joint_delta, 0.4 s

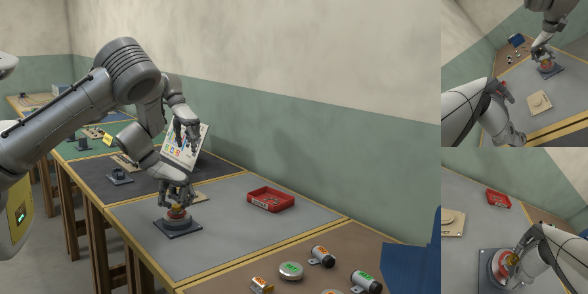R joints 125 27 -108 106 -96 70 -59, 517 41 60, 0 0 -100, 96 -30 0, 14, tips 16 30 122, 18 71 124, 7 48 68, -12 46 60. L joints 54 81 -29 113 109 -72 -14, 587 322 158, 1 -2 -100, -50 87 -2, 45, tips 12 -9 134, 16 -92 135, 7 -47 80, -11 -43 71. Torso joints 565. Base. Camera 420 -1002 556, 20 93 -29, 98 -22 -1

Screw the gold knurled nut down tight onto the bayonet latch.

R515523514501520506471508t499493500i499507500m500499504r500499504 L500500500500500500500501t500500500i500500500m500500500r500500500 B500500500
